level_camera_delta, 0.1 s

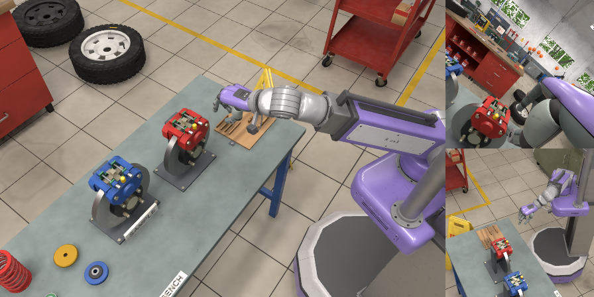R -5 817 747, -30 93 22, -75 -37 55, 13, tips 15 25 122, 15 70 123, 7 36 86, -8 31 78, -18 32 70. Base. Camera 1214, 0 79 61, 100 0 0

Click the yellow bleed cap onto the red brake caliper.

done
